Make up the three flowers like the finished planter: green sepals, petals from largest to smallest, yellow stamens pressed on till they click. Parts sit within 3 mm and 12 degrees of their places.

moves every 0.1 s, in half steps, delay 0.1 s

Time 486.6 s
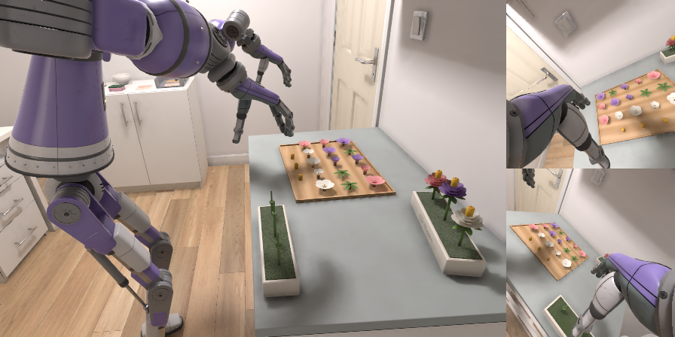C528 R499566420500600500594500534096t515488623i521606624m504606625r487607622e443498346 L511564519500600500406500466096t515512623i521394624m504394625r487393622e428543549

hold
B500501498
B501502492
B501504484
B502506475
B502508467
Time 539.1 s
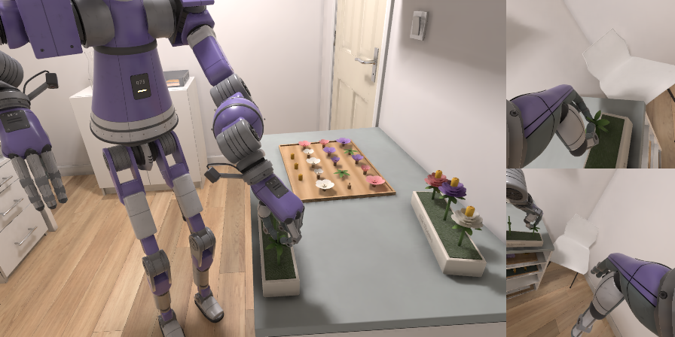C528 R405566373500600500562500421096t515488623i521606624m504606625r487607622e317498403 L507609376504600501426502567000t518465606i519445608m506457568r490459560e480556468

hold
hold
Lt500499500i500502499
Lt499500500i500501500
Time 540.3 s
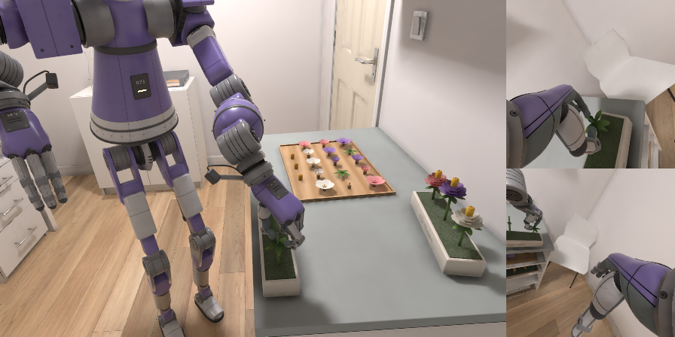C528 R405566373500600500562500421096t515488623i521606624m504606625r487607622e317498403 L507610376504600501426502567011t518472606i518435608m506457570r490460563e480557468

L500488500
L502470500
L510452516500502500500m500500501
L520442539
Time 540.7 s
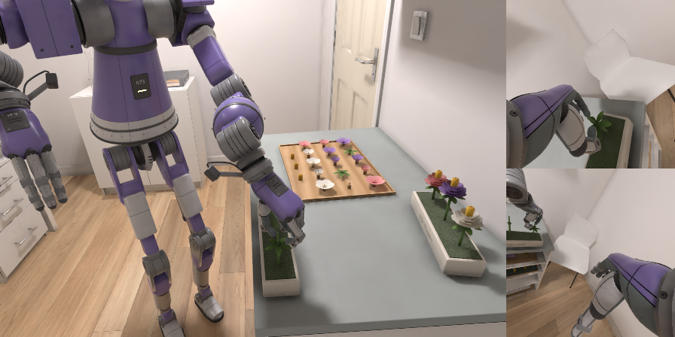C528 R405566373500600500562500421096t515488623i521606624m504606625r487607622e317498403 L507607376504600501426502567012t518472607i518434608m506457574r490460566e481556468

L535450564500504500500e549516562
L546470584500506502500
L553492595500506502500
L556506601502506502500
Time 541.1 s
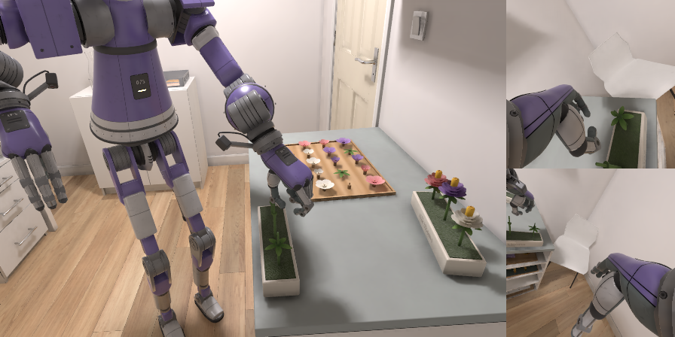C528 R405566373500600500562500421096t515488623i521606624m504606625r487607622e317498403 L514597388504600500428503569012t518472607i518434608m506457574r490460566e490560480

L554516601502506502500
L554522599500506502500
L554526599500506502500
L553526595e528492595
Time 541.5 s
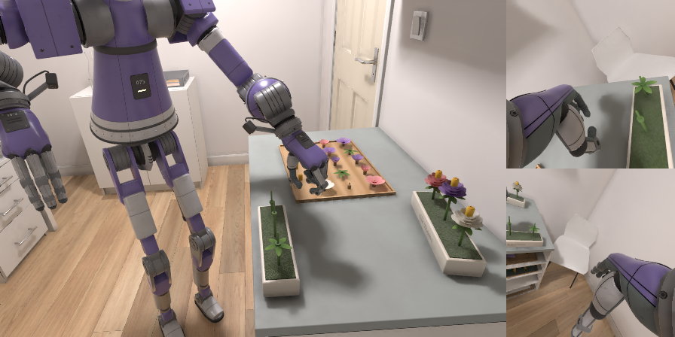C528 R405566373500600500562500421096t515488623i521606624m504606625r487607622e317498403 L525599410503600500431502573012t518472607i518434608m506457574r490460566e497564502

L554528597502504500500
L554528597502506502500
L553526595500506502500
L554528599500506502500
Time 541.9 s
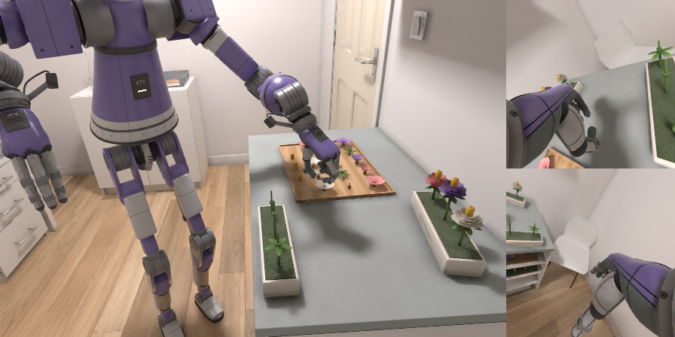C528 R405566373500600500562500421096t515488623i521606624m504606625r487607622e317498403 L535604427502600500434501575012t518472607i518434608m506457574r490460566e502561522

L552528597500506502500
L554528597500506500500
L554528597500506500500
L553528595500504502500
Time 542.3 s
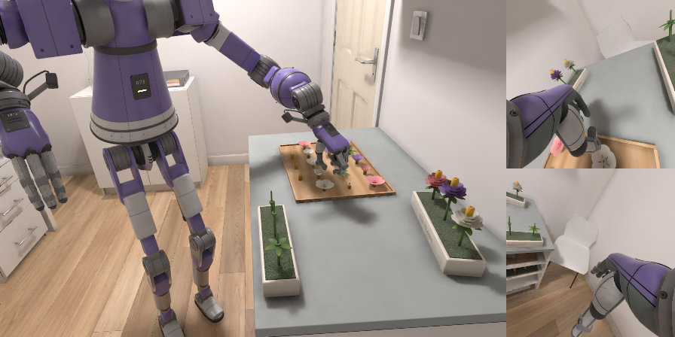C528 R405566373500600500562500421096t515488623i521606624m504606625r487607622e317498403 L548611451501600500438501578012t518472607i518434608m506457574r490460566e505554539

L553530595500504502500
L551534595500506502500
L544538583500506500500
L537540566
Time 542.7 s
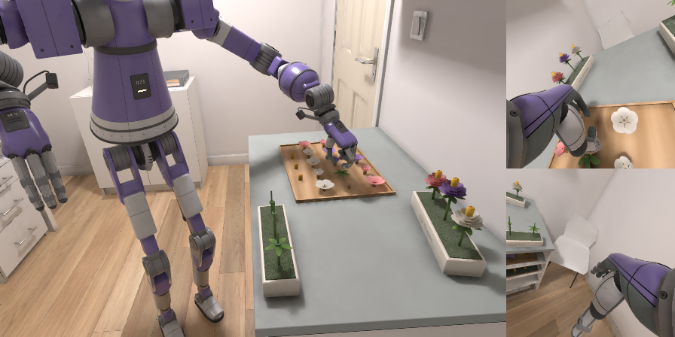C528 R405566373500600500562500421096t515488623i521606624m504606625r487607622e317498403 L559617471500600499441501581012t518472607i518434608m506457574r490460566e507546550

L522536542502502500500
L511526520
L503516505
hold
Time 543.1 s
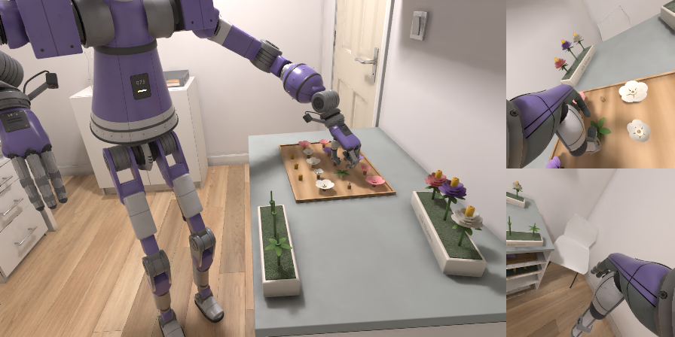C528 R405566373500600500562500421096t515488623i521606624m504606625r487607622e317498403 L564624481500600500442500582012t518472607i518434608m506457574r490460566e507545551

hold
hold
hold
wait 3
L502514502
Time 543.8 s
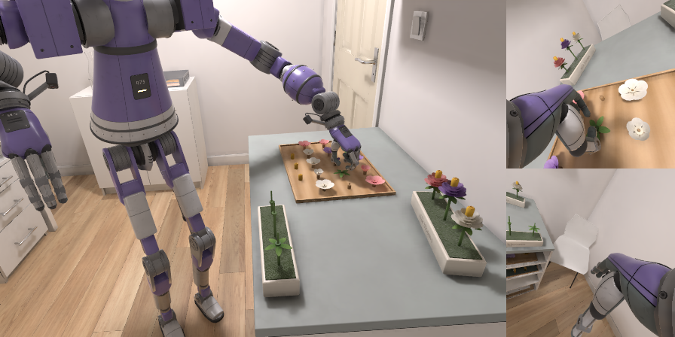C528 R405566373500600500562500421096t515488623i521606624m504606625r487607622e317498403 L565625481500600500442500582012t518472607i518434608m506457574r490460566e507545551

L502526502
L500528502
L502520500
hold
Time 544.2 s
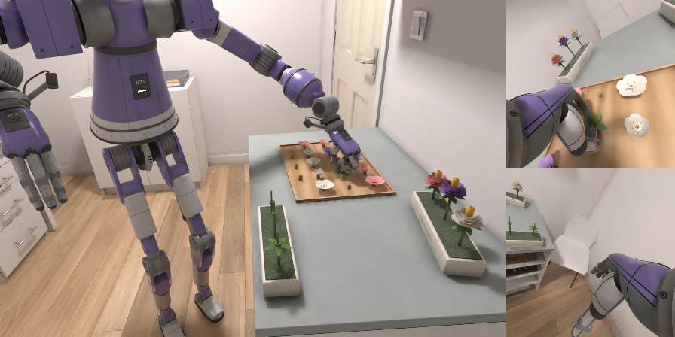C528 R405566373500600500562500421096t515488623i521606624m504606625r487607622e317498403 L565629481500600500442500582012t518472607i518434608m506457574r490460566e506548549

hold
hold
Lt500495500i500505500
hold
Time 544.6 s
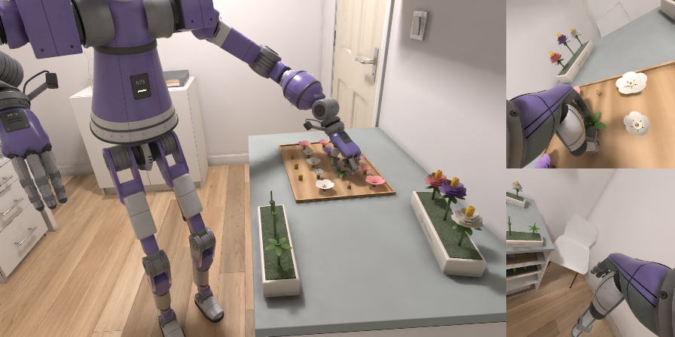C528 R405566373500600500562500421096t515488623i521606624m504606625r487607622e317498403 L565630481500600500442500582012t518472606i518434608m506457574r490460566e506548548

Li501506500
Li501506500
Lt500499500i501506500
Lt500503500i500505500
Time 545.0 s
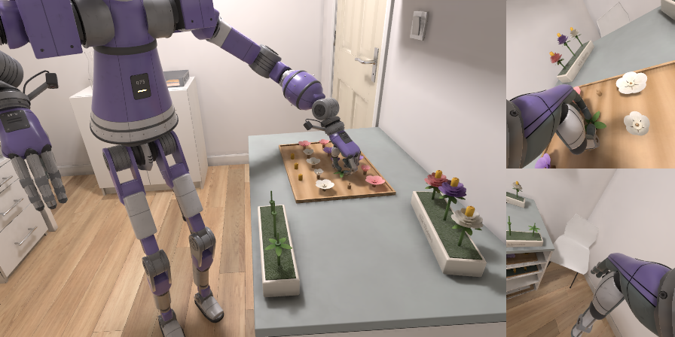C528 R405566373500600500562500421096t515488623i521606624m504606625r487607622e317498403 L565630481500600500442500582004t518467607i518441608m506457574r490460566e506548548

Lt500501499i500501499
Lt500498499i500502498m500500498r500500498
L498496500t500495498i500503498m500500497r500500497
L500482500m500500497
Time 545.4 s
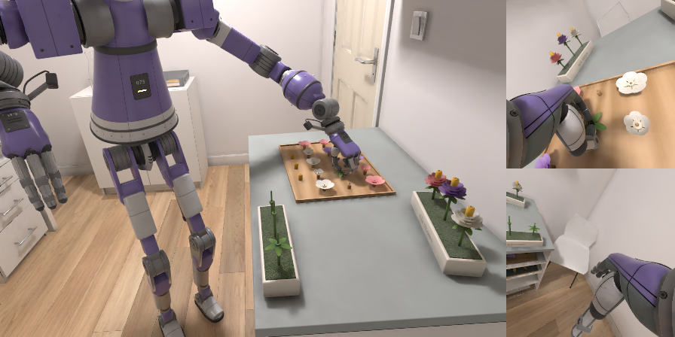C528 R405566373500600500562500421096t515488623i521606624m504606625r487607622e317498403 L565630481500600500442500582003t518469606i519444608m506457574r490460566e506548548

L495468493500502500500m500500497r500500497
L485456478500506500500t500497499i501505498m500500497r500500497
L470450457500514500500m500500497
L453452432500520500500m500500497r500500497
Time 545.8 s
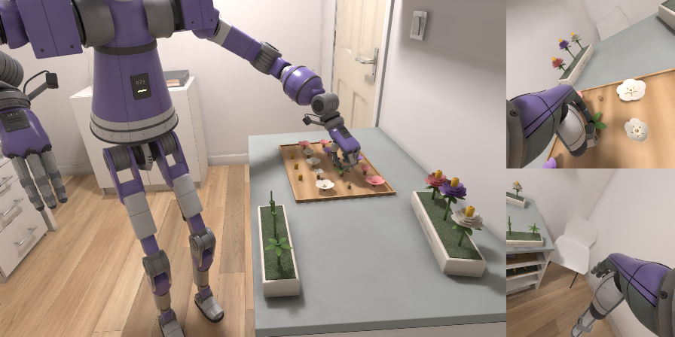C528 R405566373500600500562500421096t515488623i521606624m504606625r487607622e317498403 L563624479500600500444500583000t518466606i519444608m506457570r490460561e507545550

L443460419500524502500m500500497r500499498
L438466412500526502500
L440470414500528500500m500499498r500499499
L438472412500528500500
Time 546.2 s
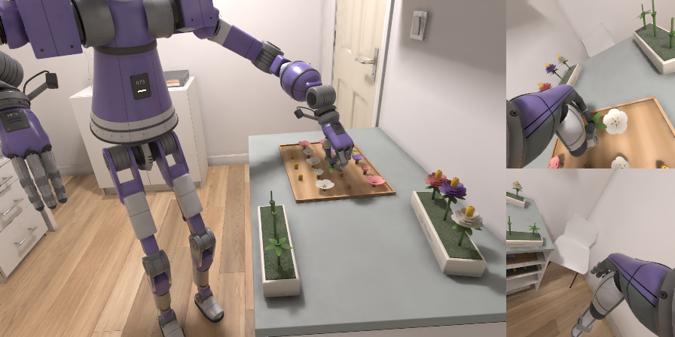C528 R405566373500600500562500421096t515488623i521606624m504606625r487607622e317498403 L552615463500600500458500591000t518466606i519445608m506457566r490459558e508545547

L440470412498526500500
L440470412498526502500
L438470412500526502500
L438470412500528500500
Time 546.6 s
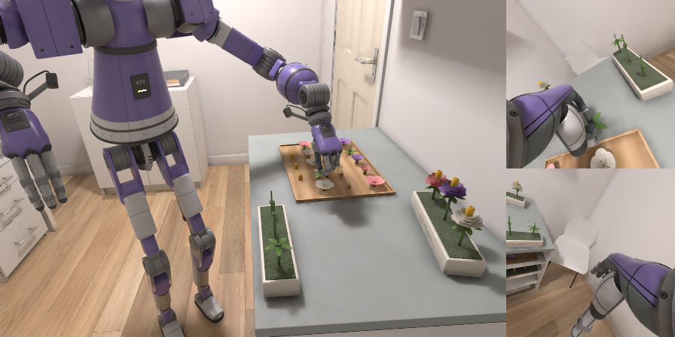C528 R405566373500600500562500421096t515488623i521606624m504606625r487607622e317498403 L539609445500600500477500597001t518466606i519445608m506456565r490458558e509550537

L438470412500528500500
L440472414500526500500
L440472414500526500500
L440470414498526500500
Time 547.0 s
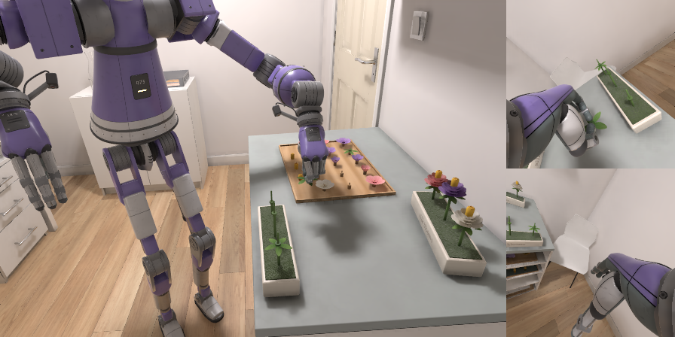C528 R405566373500600500562500421096t515488623i521606624m504606625r487607622e317498403 L526603426500600500497500600001t518466606i519445608m506456565r490458558e510553522

L440470412500526500500
L438472412500526500500
L445478421500524500500
L455486437500520500500
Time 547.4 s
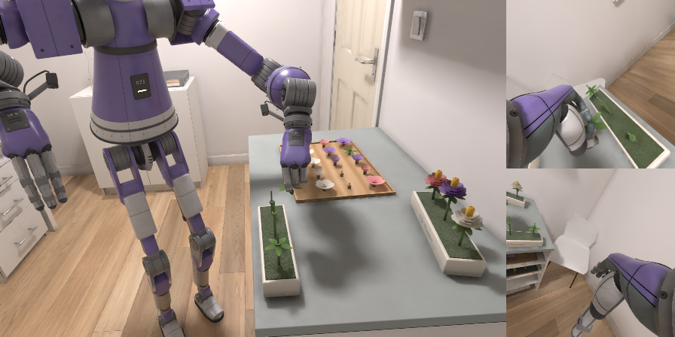C528 R405566373500600500562500421096t515488623i521606624m504606625r487607622e317498403 L513597407500600500517500599001t518466606i519445608m506456565r490458558e508554503

L468496455498514500500
L483506477
L493508491500502502500
hold
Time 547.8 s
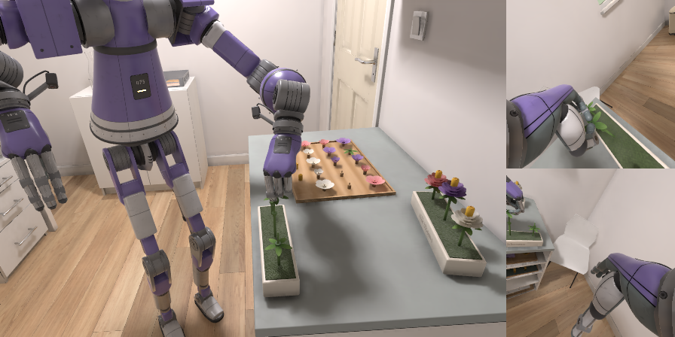C528 R405566373500600500562500421096t515488623i521606624m504606625r487607622e317498403 L506596397500600500527500596001t518466606i519445608m506456565r490458558e505553493

hold
hold
L500500500
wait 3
L498502500
L496504497
L496508497
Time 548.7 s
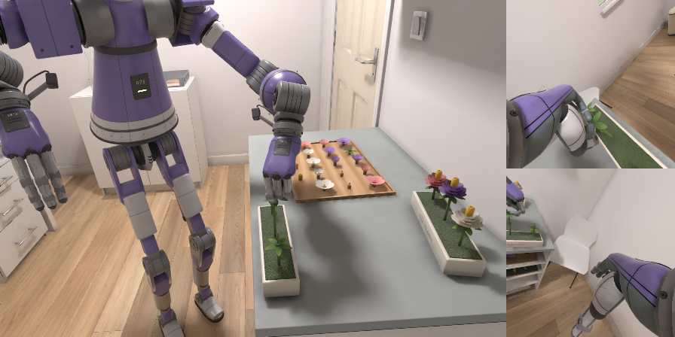C528 R405566373500600500562500421096t515488623i521606624m504606625r487607622e317498403 L506596397500600500527500596001t518466606i519445608m506456565r490458558e505553492

L498510498
L498512500
L500512500
L500512500
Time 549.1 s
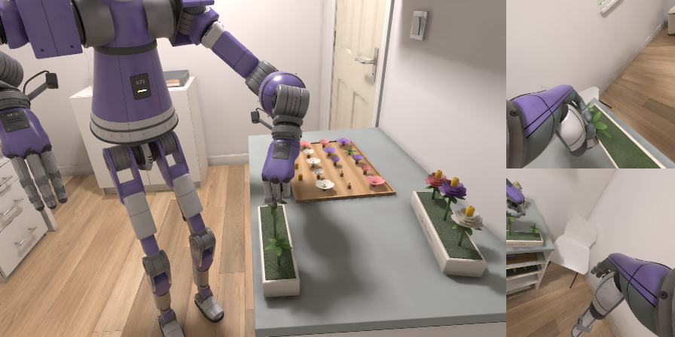C528 R405566373500600500562500421096t515488623i521606624m504606625r487607622e317498403 L505598397500600500527500596001t518466606i519445608m506456565r490458558e504553492

L500512500
L500514500
L500514500
L500512500
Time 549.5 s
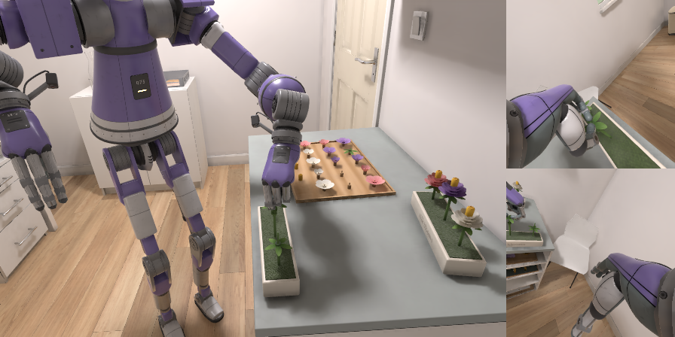C528 R405566373500600500562500421096t515488623i521606624m504606625r487607622e317498403 L505601397499600500527500596001t518466607i519445608m506456565r490458558e503554492

L500510500
L500512500
L500512500
L500512500
